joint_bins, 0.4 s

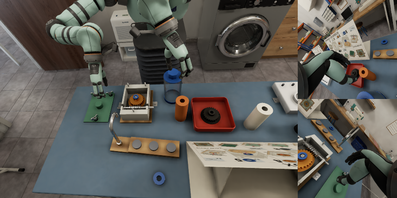R joints 57 63 -40 115 79 -99 89, 538 -228 137, 0 0 -100, 100 -3 0, 47, tips 12 10 104, 18 69 105, 3 71 105. L joints 117 34 -90 80 119 -119 150, 577 51 253, 0 0 -100, -73 -68 0, 37, tips 12 -15 105, 18 -64 105, 3 -64 105. Torso joints 226. Base. Camera 940 7 601, -59 -9 -80, -2 99 -10

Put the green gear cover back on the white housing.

89 152 144 124 111 174 88 82 129 143 126 128 117 126 128 126 127 128 128 128 127 128 128 127 117 128 128 128 128 128 128 128 128 128 128 128 128 128
